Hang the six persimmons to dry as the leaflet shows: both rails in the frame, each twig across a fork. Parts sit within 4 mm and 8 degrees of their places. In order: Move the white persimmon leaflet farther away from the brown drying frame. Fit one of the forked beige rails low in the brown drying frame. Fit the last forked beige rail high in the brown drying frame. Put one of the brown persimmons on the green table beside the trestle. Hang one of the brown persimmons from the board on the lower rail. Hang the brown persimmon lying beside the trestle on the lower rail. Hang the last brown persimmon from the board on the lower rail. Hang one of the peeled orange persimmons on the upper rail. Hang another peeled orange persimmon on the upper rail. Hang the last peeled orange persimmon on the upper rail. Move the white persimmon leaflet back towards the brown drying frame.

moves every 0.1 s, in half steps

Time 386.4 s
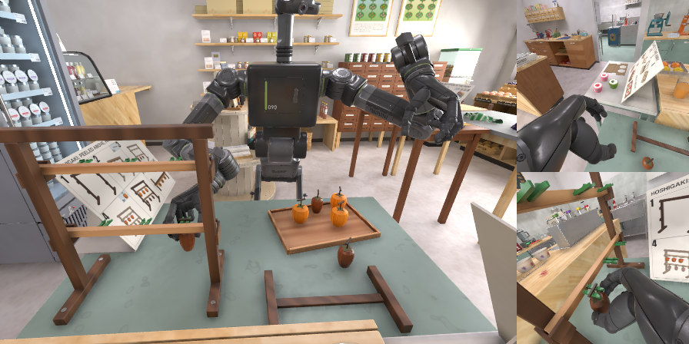C525 R457591362515555418402499481032t515522624i524568625m506570625r490543556l478542551e424571465 L591536381462586467434500575051t515486625i524420625m506420626r490460566l479461559e638547454

Rt500499500i500501500m500501500
Rt499499500i500501500
Rt499499500i500502500m500502500
Rt499498500i500502500m500503500
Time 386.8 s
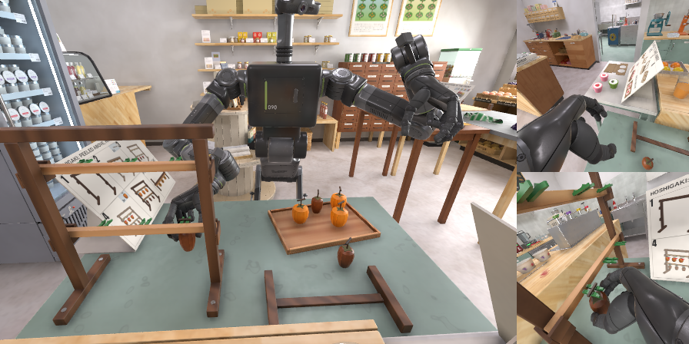C525 R457591362515554417402498481037t515519625i524571626m506571625r490543556l478542551e424571466 L591536381462586467434500575051t515486625i524420625m506420626r490460566l479461559e638547454

R498498503501500498500t500495500i500507500m500506500r500499501l500499501e498494496
R498494508503500499500t500493500i500508500m500507500r500497503e494492499
R494480527t500496500r500498506l501498505e483492509
R493468547l501499504e472492521
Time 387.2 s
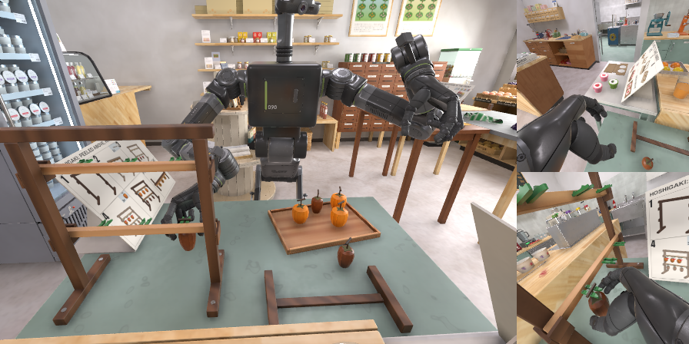C525 R456590364515555418402499481050t514514625i524578626m506579626r490540559l478540553e422570466 L591536381462586467434500575051t515486625i524420625m506420626r490460566l479461559e638547454

R503460562497498501500r500500503l501498504e469494526
R520458565495492504500t501500500r500500502l500499504e473496526
R554468559492484507500r500500502e492506518
R586480547486478508500r500500502e510514506
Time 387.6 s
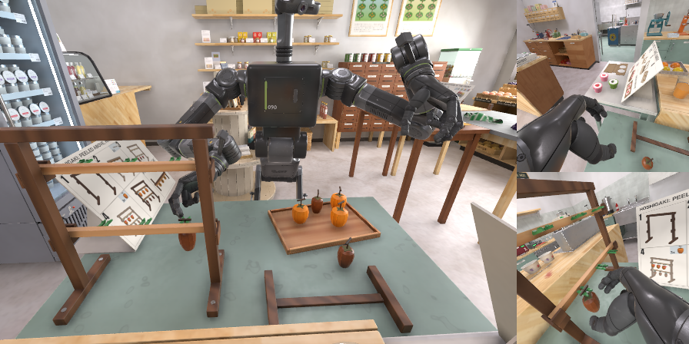C525 R460583376518553417403496476051t515514625i524579626m506579626r490540563l478538558e417570471 L591536381462586467434500575051t515486625i524420625m506420626r490460566l479461559e638547454

R608488542485474510500r500500502e524520495
R611490536485472510500r500500502e530522492
R612496530491470508500e536520486
R612504521495470509500e542518480
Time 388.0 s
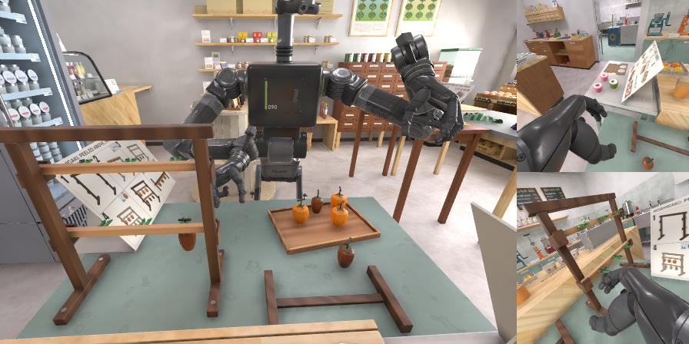C525 R483581384530547417410487459051t515514625i524579626m506579626r490540566l478539559e423574469 L591536381462586467434500575051t515486625i524420625m506420626r490460566l479461559e638547454

R615510509500470507500e548514470
R614516499506470506500e552510466
R613522489510470506500e554504462
R610526483515470506500e558500460
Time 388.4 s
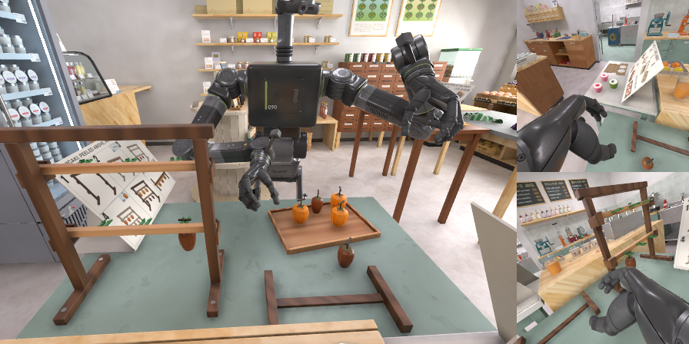C525 R507585384544552427421484441051t515514625i524579626m506579626r490540566l478539559e434576463 L591536381462586467434500575051t515486625i524420625m506420626r490460566l479461559e638547454

R605530478519470507500e561494459
R603534474522472506500e564490458
R602536467525472505500e567484456
R599538465526474503500e569482457
